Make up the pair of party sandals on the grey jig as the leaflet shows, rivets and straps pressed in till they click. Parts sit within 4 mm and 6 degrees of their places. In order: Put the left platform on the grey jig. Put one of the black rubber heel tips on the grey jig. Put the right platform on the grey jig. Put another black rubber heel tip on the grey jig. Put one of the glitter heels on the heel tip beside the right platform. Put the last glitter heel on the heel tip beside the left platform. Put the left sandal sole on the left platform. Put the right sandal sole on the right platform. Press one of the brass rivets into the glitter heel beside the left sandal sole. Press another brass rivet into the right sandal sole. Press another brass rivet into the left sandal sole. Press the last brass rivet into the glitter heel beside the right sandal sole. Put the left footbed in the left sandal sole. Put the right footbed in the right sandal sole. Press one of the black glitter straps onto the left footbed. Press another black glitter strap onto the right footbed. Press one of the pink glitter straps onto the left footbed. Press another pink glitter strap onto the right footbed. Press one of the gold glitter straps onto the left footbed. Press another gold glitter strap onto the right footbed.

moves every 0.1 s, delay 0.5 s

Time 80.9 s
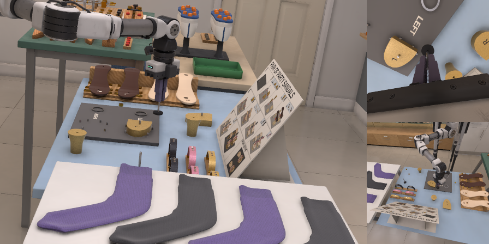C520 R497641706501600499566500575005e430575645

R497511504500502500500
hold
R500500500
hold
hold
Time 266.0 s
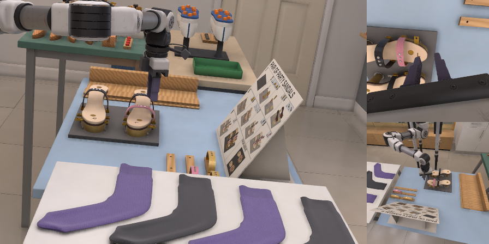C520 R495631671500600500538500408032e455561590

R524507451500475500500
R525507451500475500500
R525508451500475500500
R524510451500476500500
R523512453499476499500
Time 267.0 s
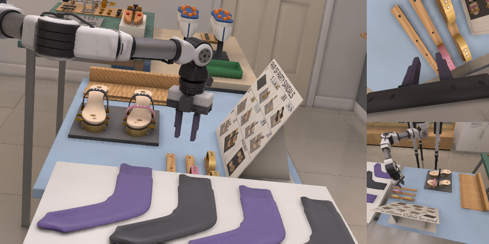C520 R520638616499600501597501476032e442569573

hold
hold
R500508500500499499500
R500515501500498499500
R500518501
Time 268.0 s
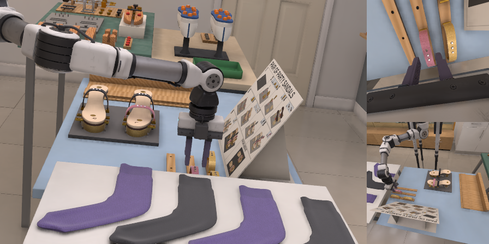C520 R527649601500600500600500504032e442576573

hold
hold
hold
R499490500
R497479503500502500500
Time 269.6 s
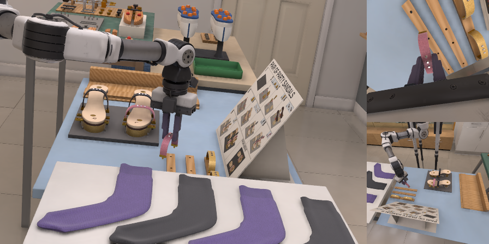C520 R507640624501600499594499465017e437569569

R462494542500522501500
R462494542500522501500e518496518
R462495542501522500500e519498520
R461495542501521500500
R461496542500521501500
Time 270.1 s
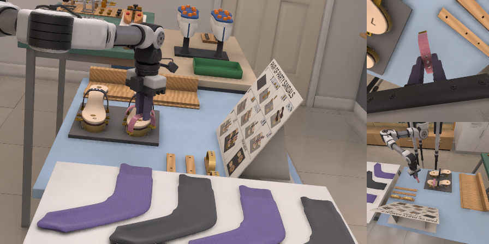C520 R487636647501600500572499431017e439565571

R461498542500522501500
R462501541501522500500
R467508537501519500500
R473517530501516501500
R484523518500510501500
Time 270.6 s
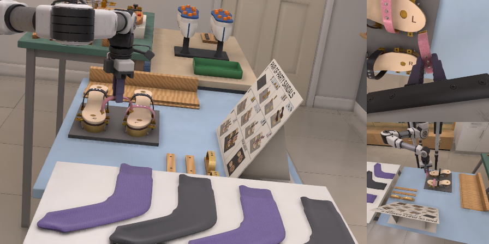C520 R466633671501600500539499408017e449562581

R494522506
R500513500
R501504499
R500501500
hold
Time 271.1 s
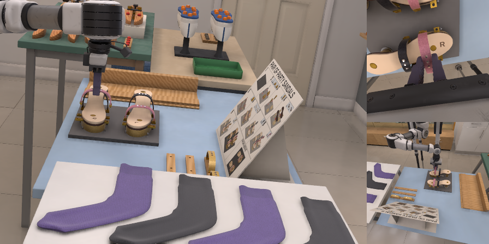C520 R449638690500600500505500400017e462561601

R500500500
hold
R500501500
R500503500501500500500
R500504500
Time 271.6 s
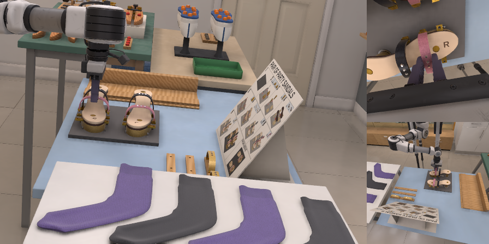C520 R448643690500600499504500400017e464565604

R500503500
R500503500
R500504500
R500505500
R500505500
R500504500
R500504500
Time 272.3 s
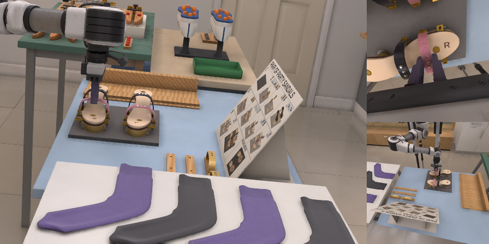C520 R448644690500600500504500400017e464565603

R500504500
R500504499
hold
hold
R500501499
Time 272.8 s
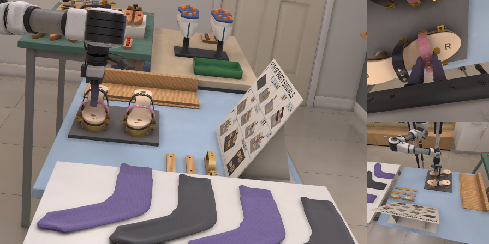C520 R448646690500600500504500400017e464567604

R500498499
hold
R500498500
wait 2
R500498500
R500497500
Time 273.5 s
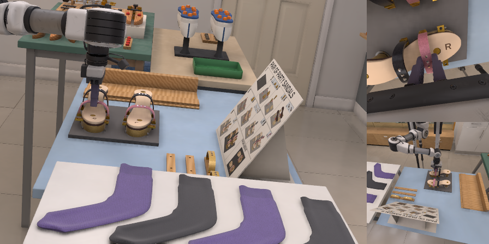C520 R449646690500600500504500400017e464566603

hold
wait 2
R500501501
R500503501500500500515
R500502500500500500510
hold
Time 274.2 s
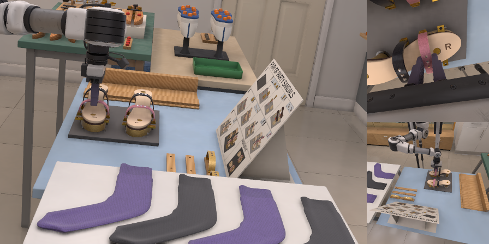C520 R449646690500600500504500400017e464566603

hold
R500499500
R500490500
R500479500
R501469499500501500500e496488494
R506465496500503500500
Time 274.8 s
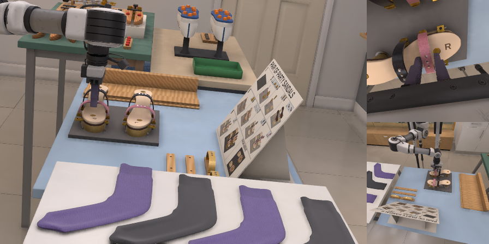C520 R449646690500600500504500400032e464566604

R522474487500510500500
R537487479500518500505
R545496475500522500500
R546501474500522500500
R546504474500522500500
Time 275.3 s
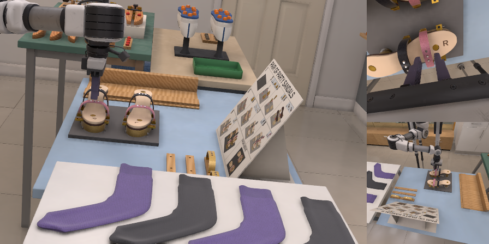C520 R449638690500600500503500400027e463563602

R546506474500522500500
R546506474500522500500
R545507474500523500500
R545507474500522500500
R545507474499522499500
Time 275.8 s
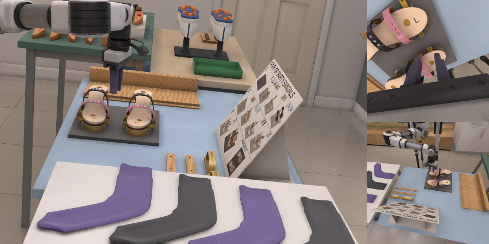C520 R467631679500600500473500404032e456559590

R546507474499522499500
R546506475500522500500
R545507475500522500500
R545508475500522499500e506511506
R545509475500522499500
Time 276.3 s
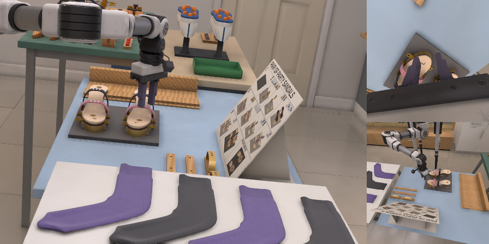C520 R492634665499600501435500424032e452561585

R544511475500522500500
R543513476500521500500
R540515478500519499500
R529516485499514499500
R516515492499508499500
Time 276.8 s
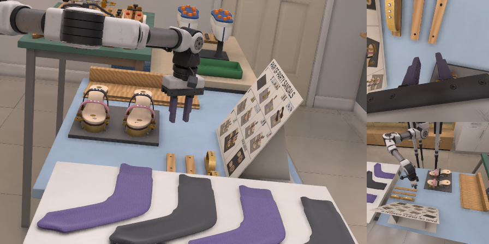C520 R517638650500600500410500457032e454565587

R507509497500504499500
hold
hold
hold
R501508500
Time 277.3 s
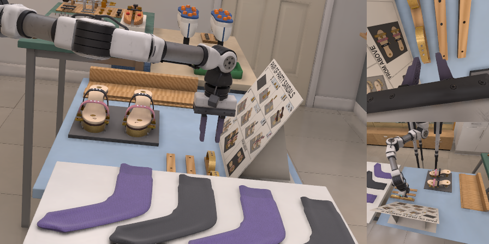C520 R538646637499600500400499492032e460572594

R501516500
R500519500
R500516500500500500476
R500512500
R500508500
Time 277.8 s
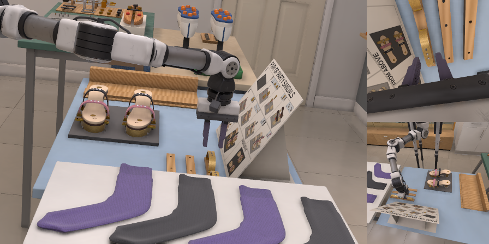C520 R540648636500600500400500495032e460573595

hold
hold
hold
hold
hold
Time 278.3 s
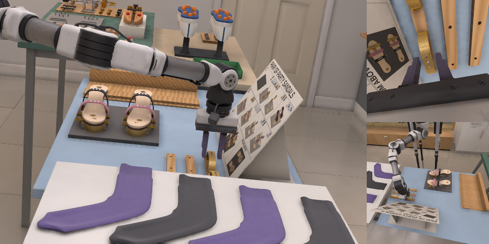C520 R540656636500600500400500495032e461578596

R500490500
R498480502500498500500
R487474511500489500500
R474474521500479500500
R466477527500473500500
R462483530500470501500
